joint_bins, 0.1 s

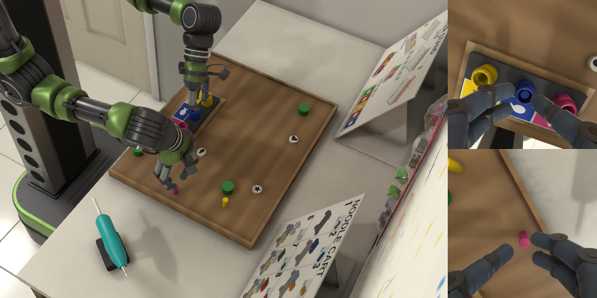R joints 0 4 99 33 -86 116, 521 -172 86, 1 -5 -100, -41 -91 5, 18, tips 0 -18 146, 12 17 147, -12 17 147. L joints -18 -4 111 30 -84 126, 441 55 102, 2 5 -100, 27 -96 -4, 18, tips 0 18 146, 12 -17 146, -12 -18 146. Torso joints 697. Base. Camera 962 -787 1201, -28 54 -80, 87 50 3

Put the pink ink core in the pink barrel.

128 128 128 128 128 128 37 128 128 128 128 128 128 128 128 128 137 131 129 128 126 124 40 128 128 128 128 128 128 128 128 128 128 128 128 128
